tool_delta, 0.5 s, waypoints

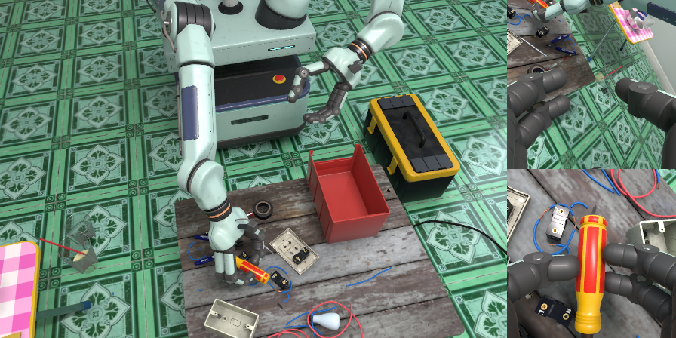R -14 930 401, 38 83 -41, -53 -17 -83, 20, tips 0 -22 158, 15 19 160, -15 21 160. L 120 718 750, -72 46 -52, -66 -70 28, 48, tips 0 36 177, 15 -34 178, -15 -34 178. Camera 999, -1 79 61, 100 1 0

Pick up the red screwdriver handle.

R503437436511525474485t500514494i500487494m500487494 L500500500500500500499t500500500i500500500m500500500
